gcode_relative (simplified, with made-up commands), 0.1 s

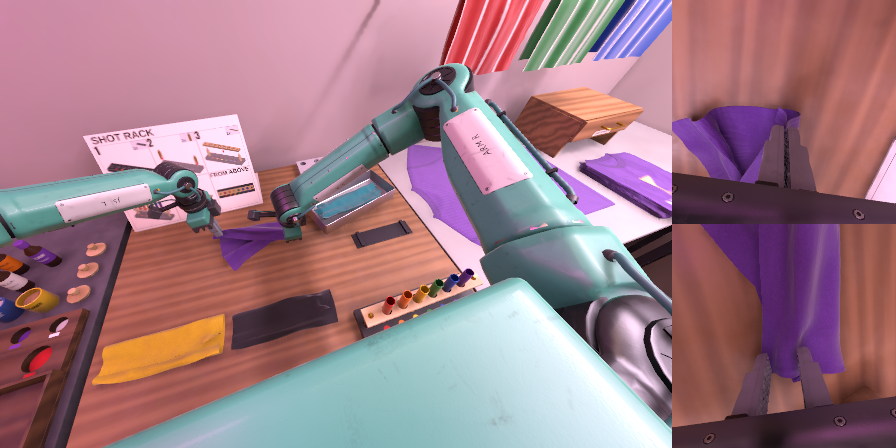R 592 -42 841, 34 4 -94, 94 -6 34, 25. L 651 170 867, 0 -7 -100, 100 -5 0, 2. Base. Camera 128 -26 1417, 60 -22 -77, -35 -94 0

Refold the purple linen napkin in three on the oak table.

T1 G91 G1 X-0.2 Y0.0 Z-0.5 A0.1 B-1.0 C0.0 S25.5
T2 G91 G1 X0.0 Y0.0 Z0.0 A0.0 B0.0 C0.0 S3.5
